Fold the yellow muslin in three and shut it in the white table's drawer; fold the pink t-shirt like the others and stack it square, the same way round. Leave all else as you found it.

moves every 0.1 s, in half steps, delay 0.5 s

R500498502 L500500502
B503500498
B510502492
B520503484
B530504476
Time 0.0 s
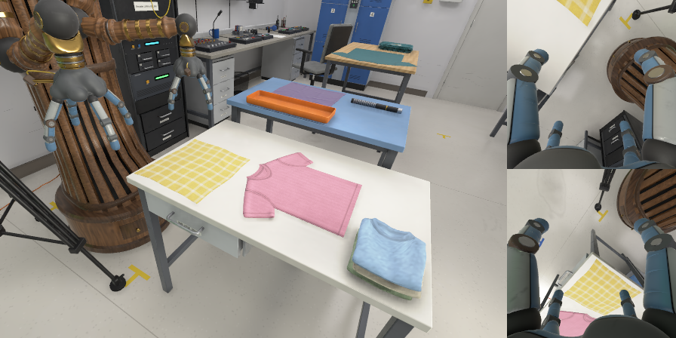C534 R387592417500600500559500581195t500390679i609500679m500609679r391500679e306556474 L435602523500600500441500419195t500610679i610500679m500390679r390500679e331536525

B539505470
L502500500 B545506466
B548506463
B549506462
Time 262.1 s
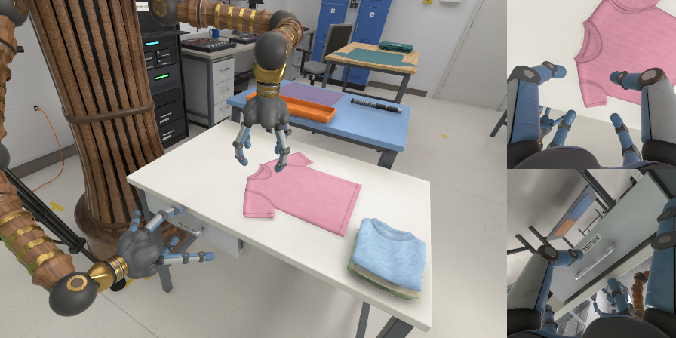C534 R448651379547526584513403523081t500465679i644500660m501565685r355500659e338592380 L510600413500600499582500558102t500560679i574500678m500438679r426500678e524526517

Lt500498500i532500500m500503500r469500500
R498494500 L500498500t500492500i572500479m500509500r428500479
R496490499496500501500 L504500497500498500500t500488500m500512500
R495482493492500503500 L511500494500496500500t500488500m500512500
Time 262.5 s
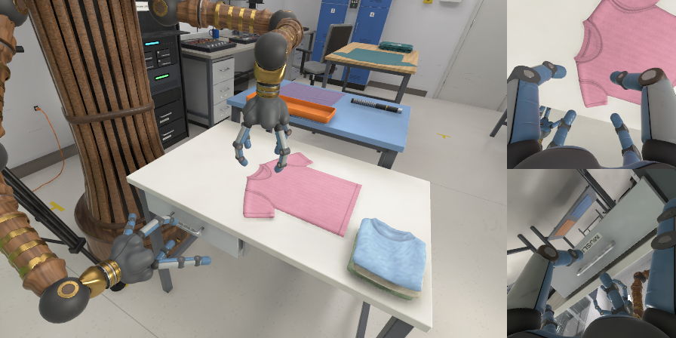C534 R446651376547526584513403523053t500465679i644500660m500537680r355500659e338591379 L510600412500600499582500558102t500560679i574500678m500438679r426500678e524526516

R493474491491500505500 L517500492500494500500t500488500m500512500
R492468489489500508500 L523502489500492500500t500488500m500513500
R494462489487500508500 L526502486500490500500t500493500m500513500
R494456489483500508500e474472473 L530502484500490498500t500495500m500506500
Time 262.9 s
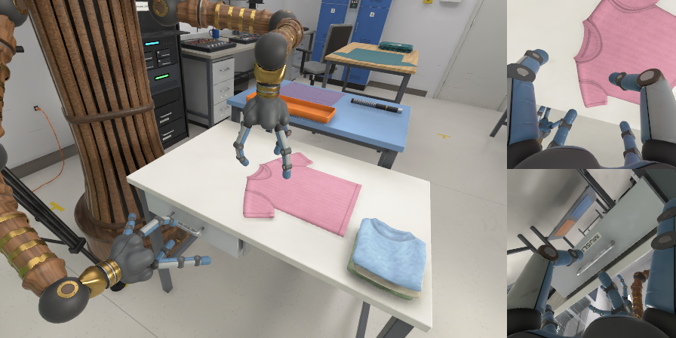C534 R446650376547527584513404523050t500465679i644500660m500535679r355500659e338591378 L510600412500600499582500558092t500555679i626500672m500443679r374500672e524526516

R495454491481500511500e474466471 L532504484500490498500t500499500m500502499
R499452492481500511500e482464472 L536504481500488500500t500493498i497500502m500509497r502500501
R501454494481500511500e488462473 L538504481498488500500t500498500i500500499m500502500r500501500
R501456494481500511500e493462475 L538504481498488498500t500496499i499500501m500507498r501500501
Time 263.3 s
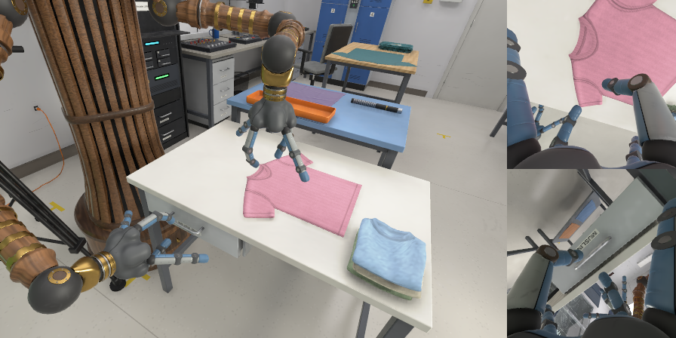C534 R445645374546535581518406531050t500465679i644500660m500535679r355500659e332589376 L514601410500600500578500562061t500539679i646500658m500459679r354500658e524526515

R504456497483500510500e497460476 L536504481500488498500t500502501i502500498m500498501r499500499
R504458499481500509500 L536504481500488498500
R504460499481498511500 L536504481500488498500r499500499
R508460501481498511500 L536504483498488498500r496500496
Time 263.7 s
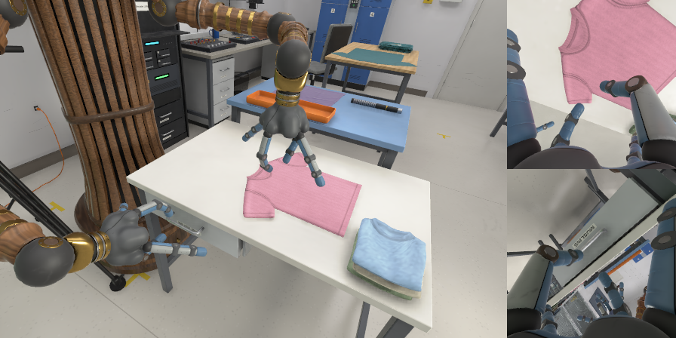C534 R445636371543550575525414544050t500465679i644500660m500535679r355500659e325583370 L522602406499600500573500569047t500533678i644500659m500467678r356500659e523527511

R513460504481498511500 L538504483498488498500r496500496
R516460512481498511500e521448477 L538504481500488498500
R519460518481498509500 L536504481500488498500
R523460523481498509500 L536504481500488498500r497500497
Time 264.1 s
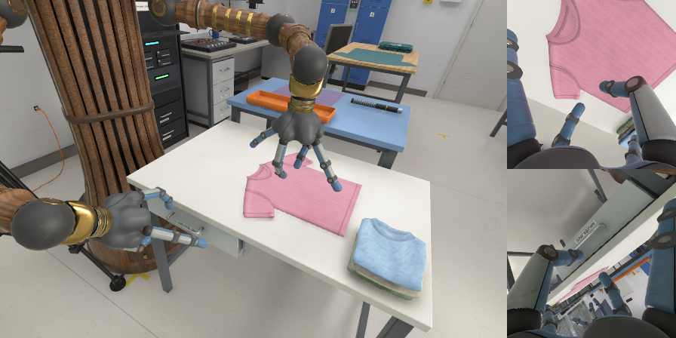C534 R445627370538564567532423556050t500465679i644500660m500535679r355500659e322574364 L531604401499600500566500575048t500534679i645500658m500467678r357500660e522528506

R528462526481498511500 L536504483500488498500e484498460
R532462530481498511500 L536504481498488498500
R533464534481498511500 L538504483498488498500r497500497
R535468538481496511500e560444494 L534504481500488498500
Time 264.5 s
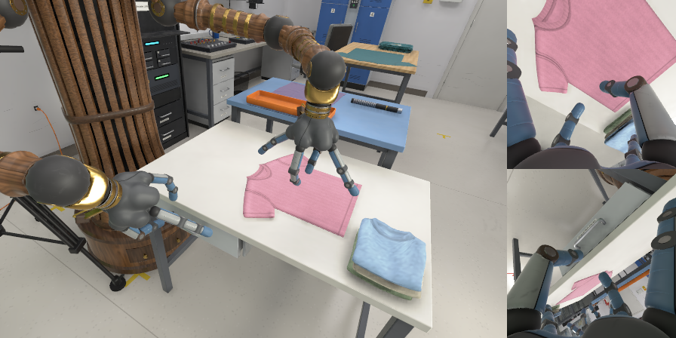C534 R448619371531576557537435567050t500465679i644500660m500535679r355500659e325563359 L540605397500600500558500581049t500535679i646500657m500466679r357500660e520529500

R535472536479496509500 L534504481500488498500
R535476538479498509500 L530504484498490498500r497500497
R535482538481498511500 L526502486500490498500
R537488535483498508500 L523500489500492498500r497500497
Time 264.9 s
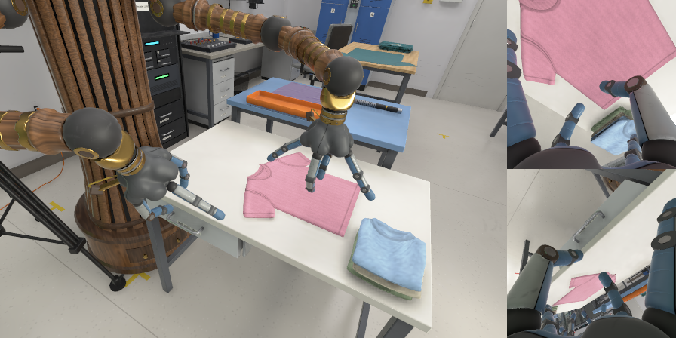C534 R455611377524586545540449576050t500465679i644500660m500535679r355500659e332552356 L549607392499600500551500586049t500535679i646500657m500466679r358500661e517529493

R535492534485498508500e565470515 L517500490500494498500r497500497
R535496534487498506500e563474518 L511500492r497500497
R535498536488498504500e559484520 L506498497499498496500r494500494
R535500536490496503500e558488522
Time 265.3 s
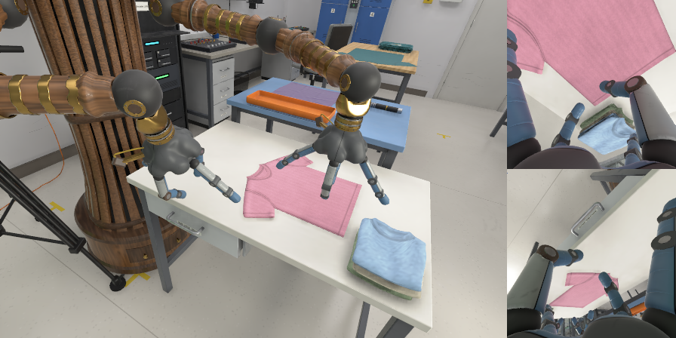C534 R463606385516594531542465583050t500465679i644500660m500535679r355500659e345540355 L556608388499600500543500590049t500535679i646500657m500466679r359500662e513529484

R537498535490496503500
R539500537490498503500
R540502539490498503500
R540504539490498503500
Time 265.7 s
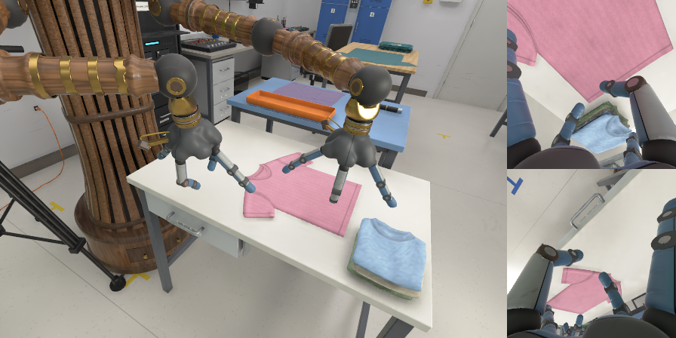C534 R471605392510597521543477587050t500465679i644500660m500535679r355500659e359533358 L560609386499600500539500592049t500535679i646500657m500466679r361500664e509529477

R542506541490498503500e568492541
R542508543490496503500e566488543
R540508541490498503500
R537510537490498503500
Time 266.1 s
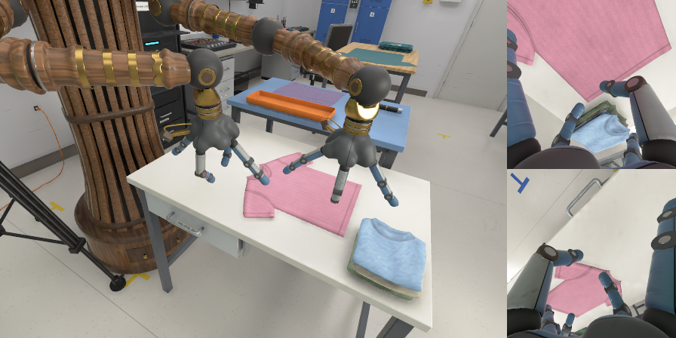C534 R480606400507599514541484590050t500465679i644500660m500535679r355500659e372530363 L561609386500600500539500592049t500535679i646500657m500466679r360500663e509529477

R535510534490498501500
R528510530492498501500r502501501 Li502500499
R524508527496496501500r498504498 Li503497498
R517506522498496500500r497505497 Li505495496
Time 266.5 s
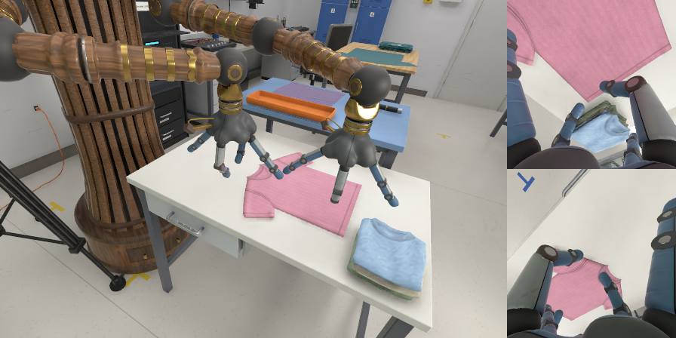C534 R490608408503600507540492591050t500465679i644500660m500535679r355500659e386528372 L561609386501600500539500592049t500535679i646500657m500466679r360500663e509529477

R510506517498494502500r495505495 L489494495i506492495
R504502514r494506494 Li508490494
Rr493507493 Li509489493
R499500508 Li510488492
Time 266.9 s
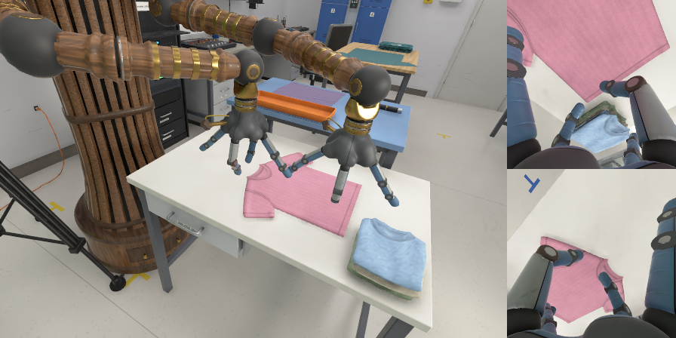C534 R497610415501600501541499591050t500465679i644500660m500535679r358494661e397528381 L562609387501600500540500591049t500535679i641506662m500466679r360500663e509529478

Rr492509492 Li513488489
Rr491510491 L489494495501490504500i514490488
R495500509r491512491 L491494493i514489487
R491502511r491513490e507498507 L491494493i513489488
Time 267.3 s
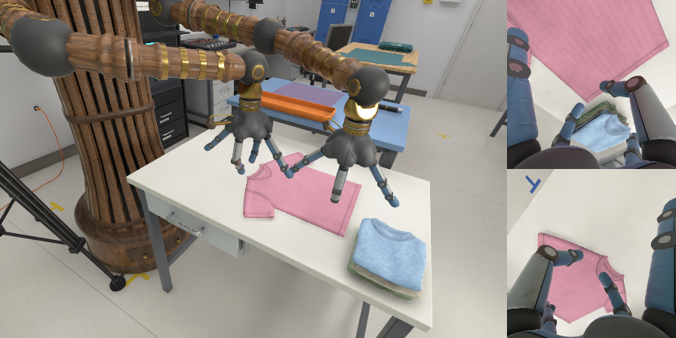C534 R499611416501600499542500591050t500465679i644500660m500535679r359492662e400528384 L562609387502600500542500591049t500535679i638507664m500466679r360500663e510529479

R488504514r492513490 L491494493i511488489
R484506516r493514491 L491492493i511488489
R484510516r498515495 Li509487491
R486510516r498515495
R490512517r497515494 L491492493i509486490
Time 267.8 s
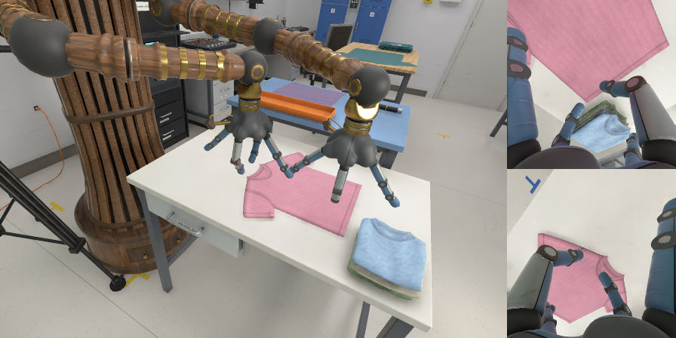C534 R499611416501600499543500590050t500465679i644500660m500535679r358492660e399528384 L562609387502600500542500591049t500535679i641505662m500466679r360500663e510529479

R494516517r497514493 Li510486489
R502518518r498513494
R509522521r499511496 Li509485489
R513524522r500511496 Li511485487
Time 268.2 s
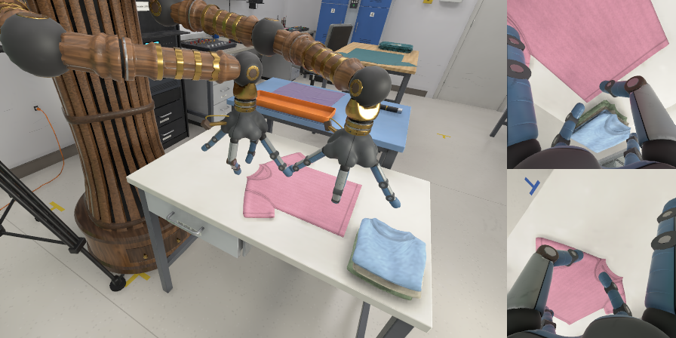C534 R496612417502600499544500590050t500465679i644500660m500535679r351497655e397528382 L562609387502600499543500590049t500535679i645504658m500466679r360500663e509530478

R515524524r501511497 Li514484485
R517522520r501511498 L485488490i515483484
R518518516r502511499 Li518483481
R519514509501478510500r502511499 Li521482478
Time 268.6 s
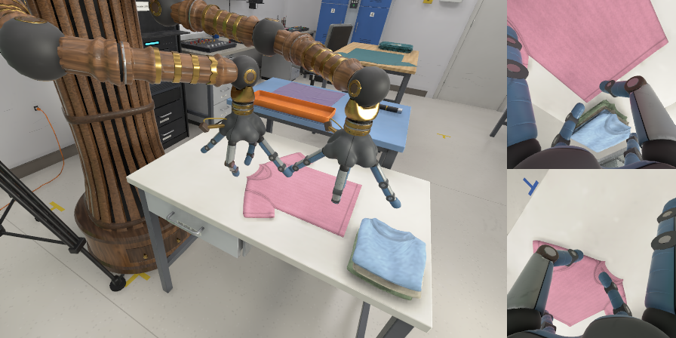C534 R495615418502600499545500589050t500465679i644500660m500535679r347501650e397530381 L563610387503600499545500589049t500535679i645503658m500466679r360500663e510530479

R523512505r502511499 Li524482475
R526510500r501511498 Li527482472
R530506500501480510500r497511494 Li526482472
R526506500r496511493e543500551 Li530482468
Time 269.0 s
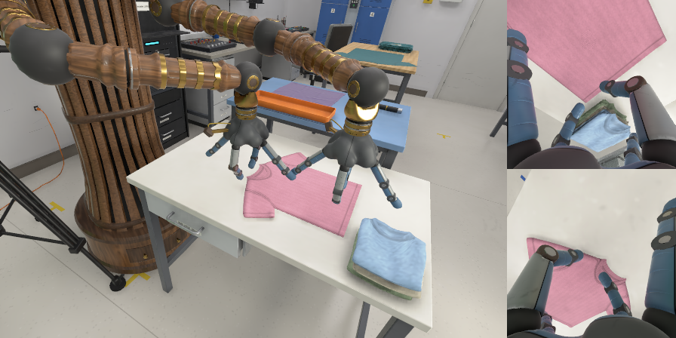C534 R499619419504600499547499588050t500465679i644500660m500535679r345501648e399532384 L564610387504600498546500589049t500535679i638504664m500466679r360500663e510530480

R521504503r495512492 Li534482464
R513502506r494512491 Li538482460
Rr485511481 Li541482457
Rr482511479 Li542483454
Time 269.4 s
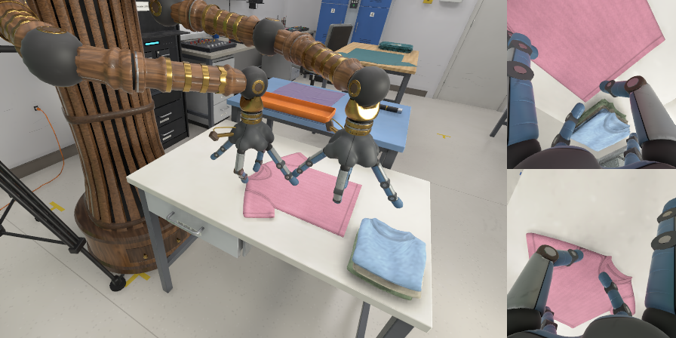C534 R503620417504600499547498588050t500465679i644500660m500535679r353500657e401534387 L564610387504600499546499589049t500535679i633503668m500466679r360500663e510530479

Rr481511478 Li542483455
Rr483511479 Li541483456
R504502514r485511480 Li541483455
R496500519r485511481
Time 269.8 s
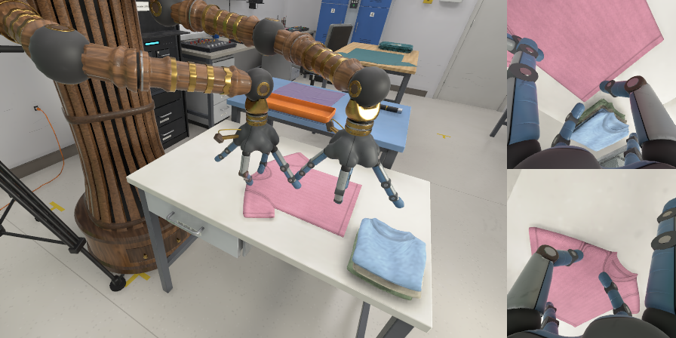C534 R506621415505600499548498588050t500465679i644500660m500535679r360500663e403533388 L565610387505600499546499589049t500535679i627503672m500466679r360500663e510530479

R485500524r490512486 Li541483455
R477500527r490512486 Li540484453
R475502528r491512486
R471498522r495500493 Li505501493
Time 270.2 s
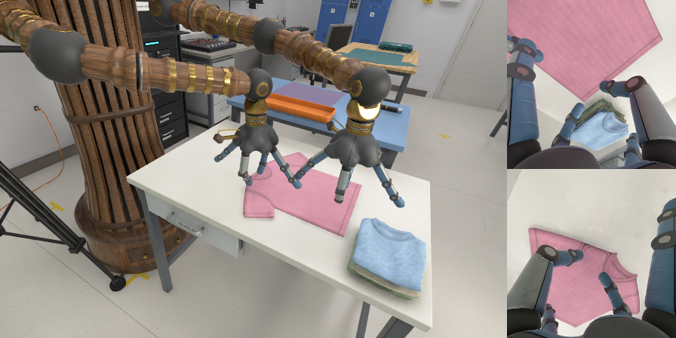C534 R506621415505600499548498588050t500465679i644500660m500535679r356499659e403533388 L565609387505600499546499589049t500535679i628502671m500466679r360500663e510529479

R464500517r503491504 Li494514509
R464498517r505490506e488500489 Li491516512
R470498514r504493504e491496491 Li490511511
R479498509r501496501 Li495505506
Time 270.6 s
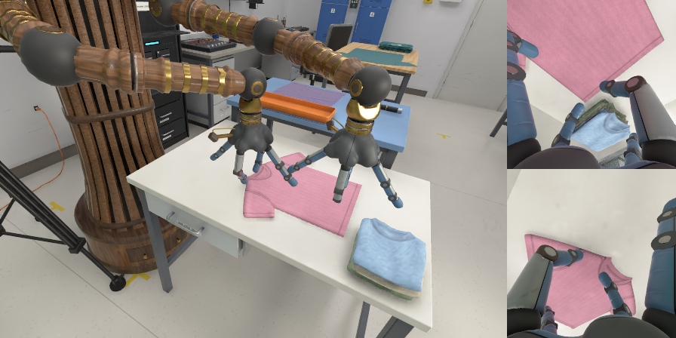C534 R502621419504600500546498589050t500465679i644500660m500535679r351508654e401534386 L563609386502600499546500589049t500535679i658488643m500466679r360500663e509529478

R488498504 Li499502501
Li501501499
R496498501
Li499500500
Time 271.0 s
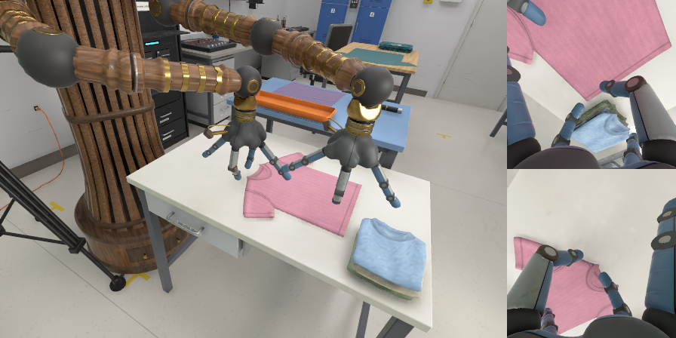C534 R495621423501600500541500591050t500465679i644500660m500535679r352504656e399533384 L562609385500600500539500592049t500535679i652495651m500466679r360500663e508529475

R498498502
R501498504 L499496508 B500500499
R501498510500498500500 L502498516500498500500 B500501496
R504498514500496500500 L507498521 B500501493
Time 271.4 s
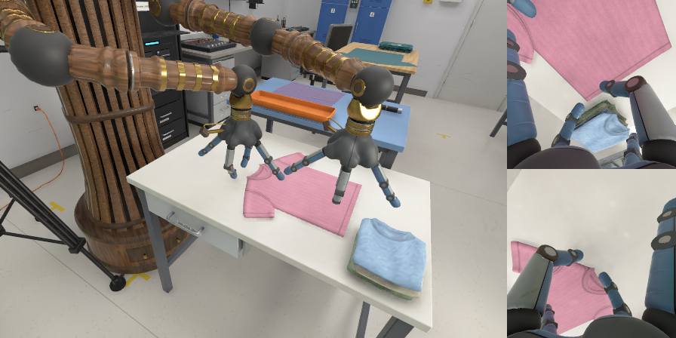C534 R493621424500600500540500592050t500465679i644500660m500535679r355500659e398533383 L562609385500600500538500592049t500535679i647500657m500466679r360500663e508529475

R506498517500496500500 L510498529500496500500i500500501 B501501491
R509498521500496498500 L513496535500494500500 B501502489
R511498525500494498500 L518496540500494500500i500500501 B501502486
R512498531500494500500 L521496548500494500500e518500532 B501502484
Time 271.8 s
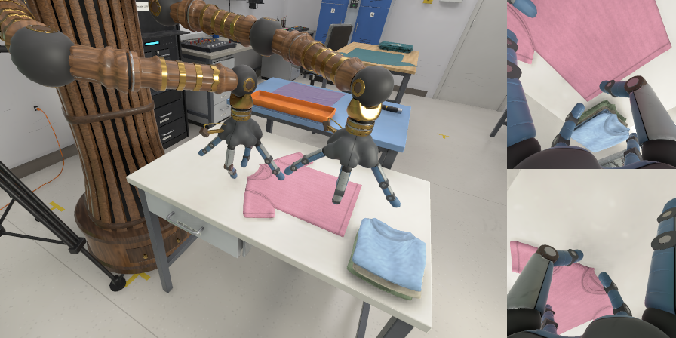C534 R493621424500600500540500592050t500465679i644500660m500535679r355500659e398533383 L562609386500600500539500592049t500535679i645500657m500466679r360500663e508529476

R515498534500494500500 L523496553500494500500e521498537 B501503482
R517498538500492500500 L526496557500492500500i501500499 B501503480
R518498540500492500500 L528498561500492500500 B501503479
R518498540500490498500e530500530 L531498562500492500500i502500498 B501503479
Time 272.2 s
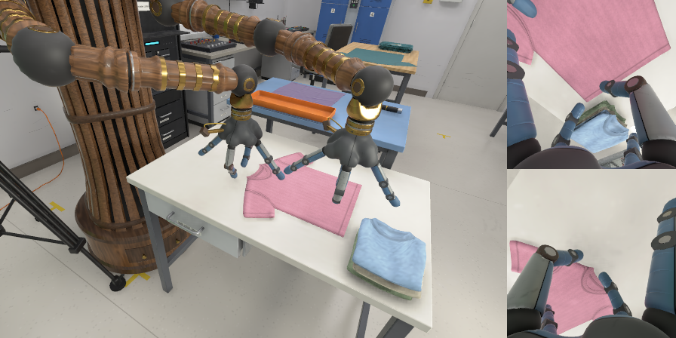C534 R493621425500600500540500592050t500465679i644500660m500535679r355500659e398533385 L562609386500600500538500592049t500535679i647500657m500466679r360500663e511530478

R518498540500490498500e530498530 L529498563500490500500 B501503478
R518498542500492500500e526504531 L529498565500490500500 B501503478
R518498542500492500500e526504531 L529498565500492502500i503500497 B501503478
R518498542500490498500 L531496564500492502500 B502503478
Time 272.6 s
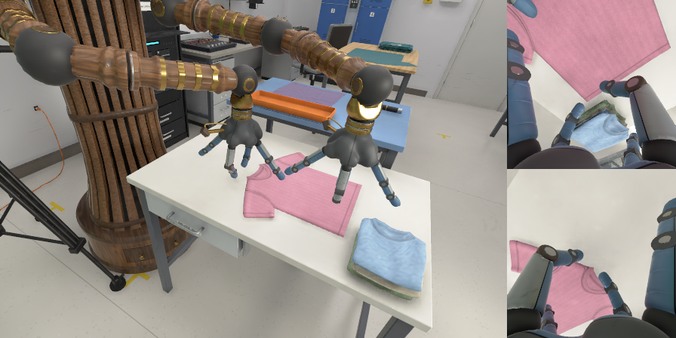C534 R493621425500600500540500592050t500465679i644500660m500535679r355500659e397534388 L562609386500600500538500592049t500535679i644500659m500466679r360500663e517529481

R518498540500492498500 L528496561500492500500 B502503478
R517498538500492500500 L528498557500492500500e515500538 B501503479
R515498536500492500500 L525498553502492500500 B501503481
R514496532500494498500 L523494551500492500500 B501503483
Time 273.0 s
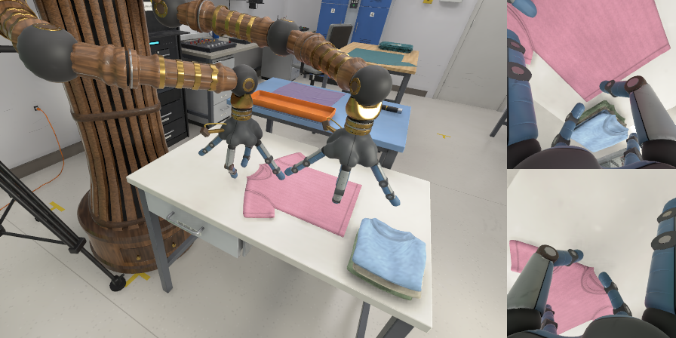C534 R493621425500600500540500592050t500465679i644500660m500535679r355500659e395533392 L562609386501600499538500592049t500535679i644500660m500466679r360500663e523530484

R512498529500494498500 L520496546500494500500 B500502485
R509498525500494500500 L517498538500496500500 B500502486
R507498523500496500500 L512496531500496500500 B501502488
R506498517500496500500 L511498525500496500500 B501501491
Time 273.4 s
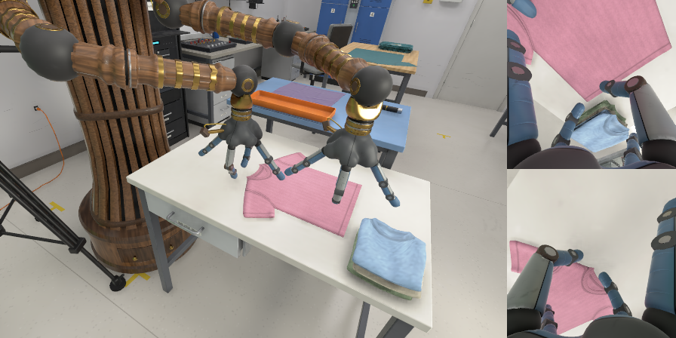C534 R493622425500600500539500592050t500465679i644500660m500535679r355500659e394534395 L562609386500600499538501592049t500535679i644500660m500466679r360500663e527530485

R503498510 L509498519 B500501494
R501498506 L502496512
L499496504
hold
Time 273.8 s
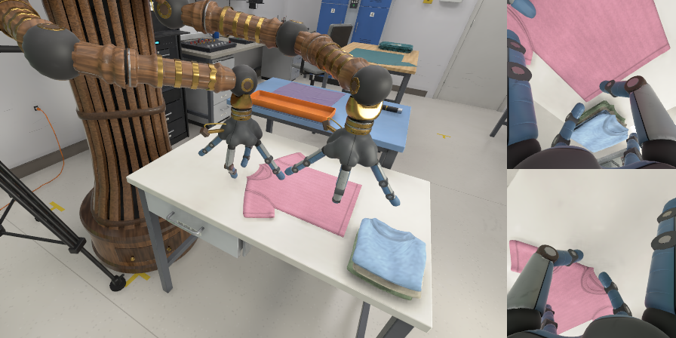C534 R493621425500600500539500592050t500465679i644500660m500535679r355500659e393534398 L562609386501600499539500592049t500535679i644500660m500466679r360500663e530530487

hold
hold
L496496503500498500500
hold
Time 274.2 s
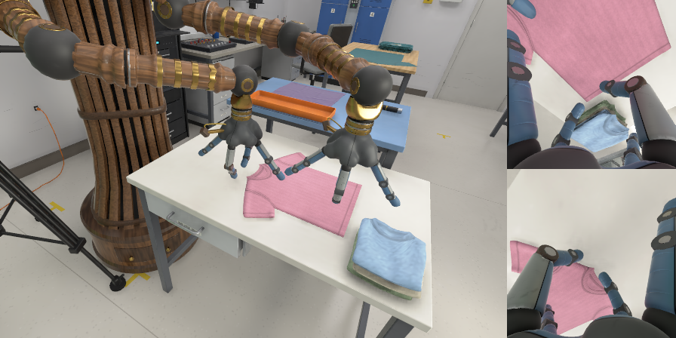C534 R493621425500600500540500592050t500465679i644500660m500535679r355500659e393534399 L562609386500600499539501592049t500535679i644500660m500466679r360500663e531531487

L498496500500500500500
L498498500
hold
hold
